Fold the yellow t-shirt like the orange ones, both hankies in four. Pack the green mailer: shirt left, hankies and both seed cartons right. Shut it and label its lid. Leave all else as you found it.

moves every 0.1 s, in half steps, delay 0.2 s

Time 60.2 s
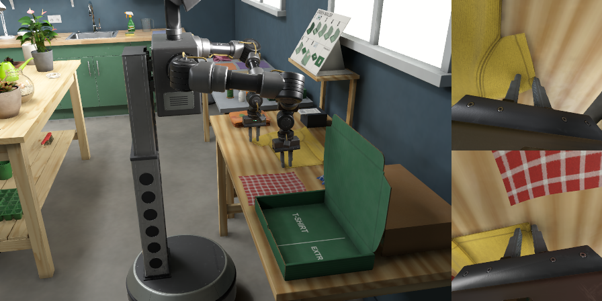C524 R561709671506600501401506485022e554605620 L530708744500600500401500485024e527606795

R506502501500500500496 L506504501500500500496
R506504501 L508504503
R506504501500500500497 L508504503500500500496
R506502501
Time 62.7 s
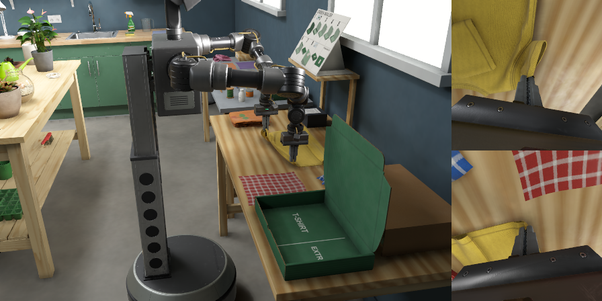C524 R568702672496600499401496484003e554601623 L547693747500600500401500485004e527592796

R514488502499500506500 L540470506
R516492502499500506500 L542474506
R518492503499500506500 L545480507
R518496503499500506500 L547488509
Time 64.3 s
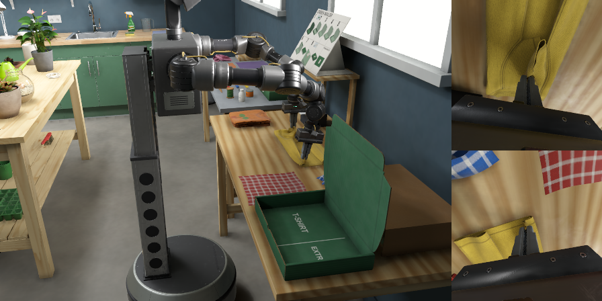C524 R580701674481598497403480485003e554603639 L581695753499600500401499485004e533596779

R508510501499500504500 L523528506
R506508503 L517520505
R504506503500500502500 L512514502
L506506499
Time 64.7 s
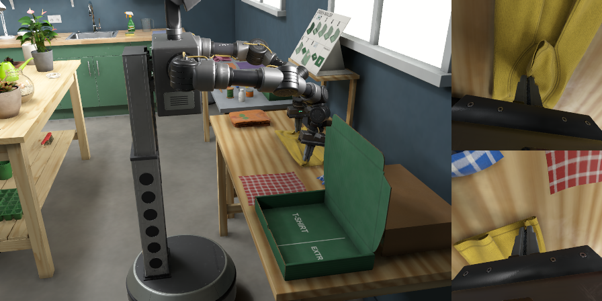C524 R583704674477597497404476485003e552607647 L587702754499600500401499485004e534604769

hold
hold
hold
R508500501501500496500 L510500503501500494500
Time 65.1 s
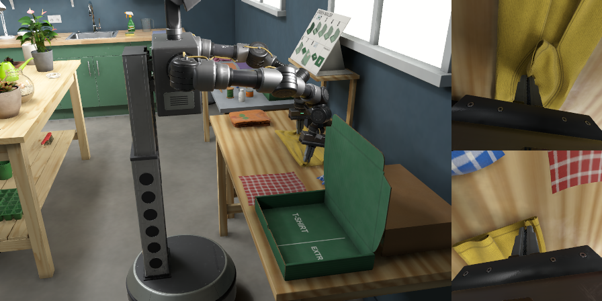C524 R583705674476597496404476485003e552608648 L588704754500600500401500485004e534606767

R514500502501500494505 L517498505502500488505
R512500502 L516498502502500488500
R508500501501500496511 L512498500501500492512
R504502501 L508498501
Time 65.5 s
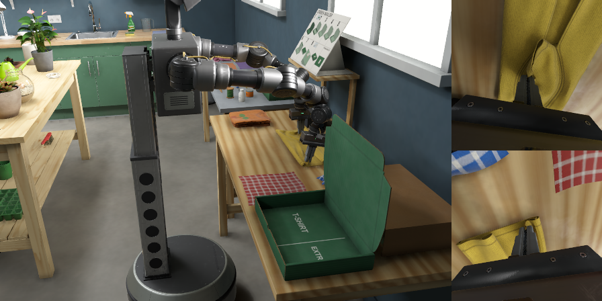C524 R585705674478598497404478485007e552608648 L591703754506600501401506485007e534605770

R504500499500500500508 L504498501500500500509
L502500500
R502500502 L502500500
L502500500
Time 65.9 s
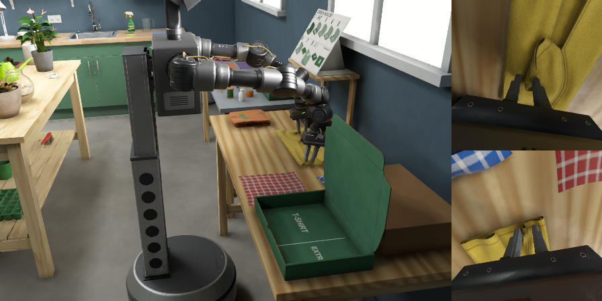C524 R586705674479598497403479485022e551608649 L592703754507600501401507485025e534605769

hold
hold
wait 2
R508498501501500496500 L506498501501500494500
R516496502501500490500 L514496502501500490500
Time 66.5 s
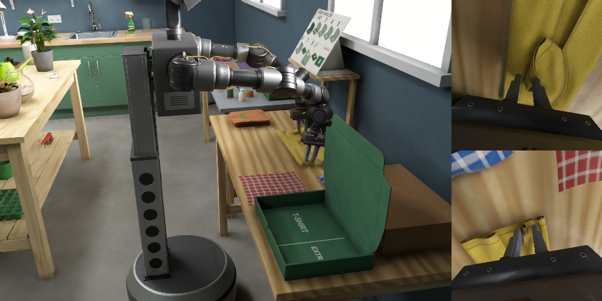C524 R586705674479598497403479485022e551608649 L592703754507600501401507485025e534605769

R526494504502500486500 L523492506502500484500
R530490504503500482500 L525486506503500482500
R527480506503500482500 L519474507502500484500
R521466509503500482500 L509464509501500490500
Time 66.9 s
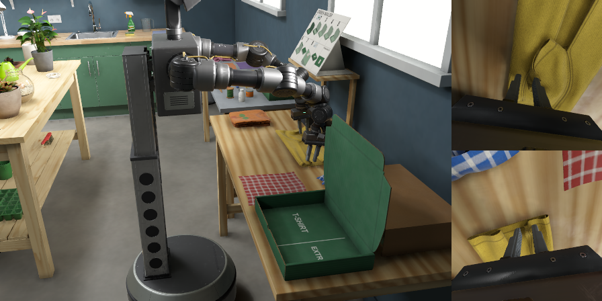C524 R590704675486599498402486485022e552606646 L596702755515599503402515485025e534604772

R514456514502500484500 L496458514
R507456517502500488527 L485460516500500502526
R503468519501500494500 L473472518499500508500
R501482520500500498540 L463486519496500516540
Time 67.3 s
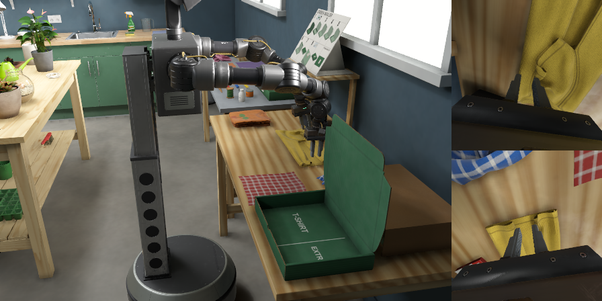C524 R594698677497600499401497484022e554601641 L597696757521598504403521485025e533599777

R500492524500500500540 L456498522497500520540
R500494526500500500540 L456502524497500520540
R500496524500500500531 L458504522498500516536
R499496520500500500525 L463502517498500514530
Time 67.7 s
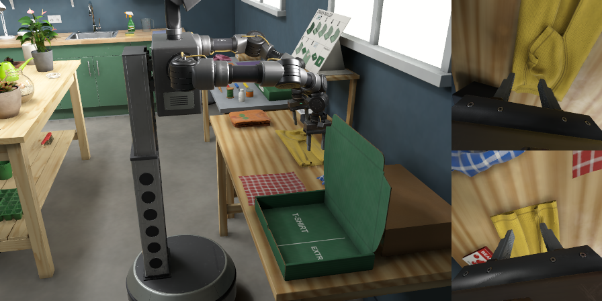C524 R594694682500600500401500485068e553598644 L589692761510599502402510485063e532594783

R498498514 L472502514498500512500
R500498510 L483500507499500508500
L491500505
hold
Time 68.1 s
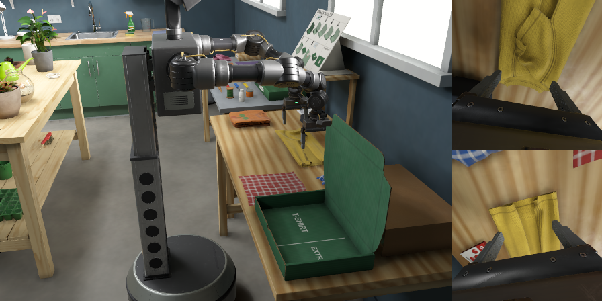C524 R594693686500600500401500485101e553598648 L583693765501600500401501485100e531594786

hold
R498500500
hold
hold
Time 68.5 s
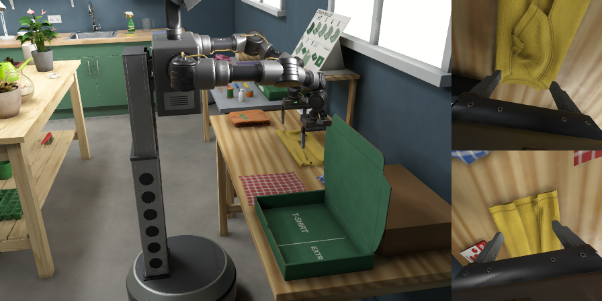C524 R594693686500600500401500484101e553598648 L582693765500600500401500485100e531594786

R500504500 L500506500
R500510500 L500512500
R500518500 L498518502
R500522500 L500520502
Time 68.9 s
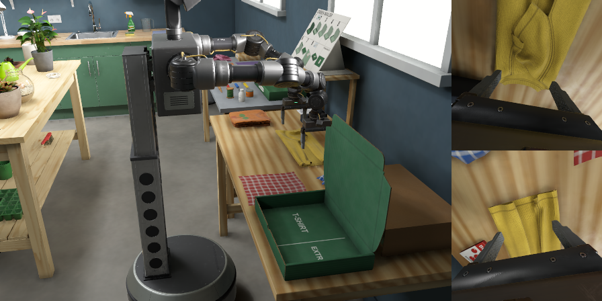C524 R594694686500600500401500485101e553599648 L582694765500600500401500485100e531595786

R500530500 L500528502
R500534500 L500534500
R500536500 L500538500
R500536500e492518511 L500534502
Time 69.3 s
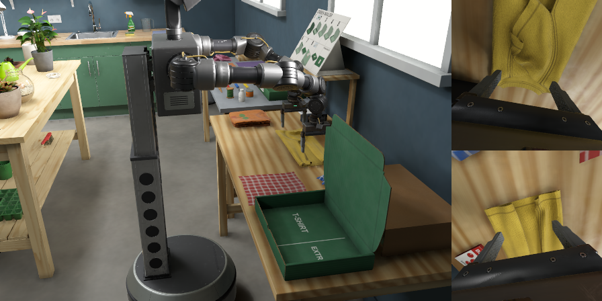C524 R594700686500600500401500484101e552604650 L582700765500600500401500485100e531599785

R500530500e495516509 L498530502
R498526500 L500524502
R498520500 L500520502
R500514500 L500514500
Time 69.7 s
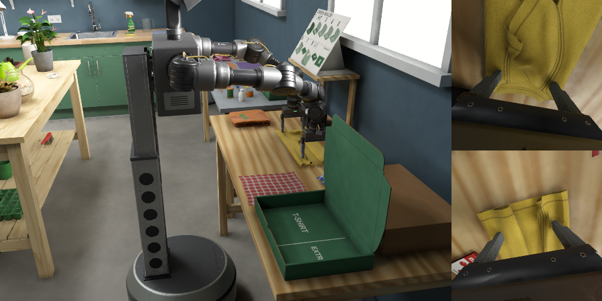C524 R594706686500600500401500485101e551607652 L582706766500600500401500485100e531603783

L500508500
hold
R500502500
hold
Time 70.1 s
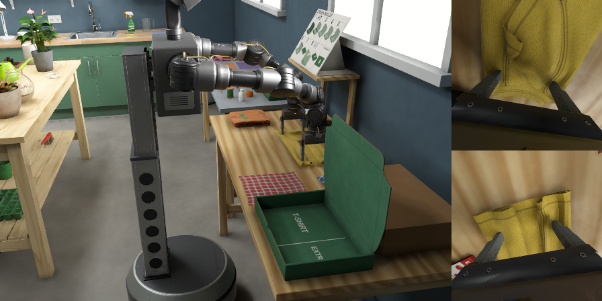C524 R594708686500600500401500484101e550609653 L582708766500600500401500485101e531605782

hold
L498502500
R500502500500498500500 L494502499500498500500
R498502500 L488502498500496500500
R496502499498494500500 L480504497500494500500
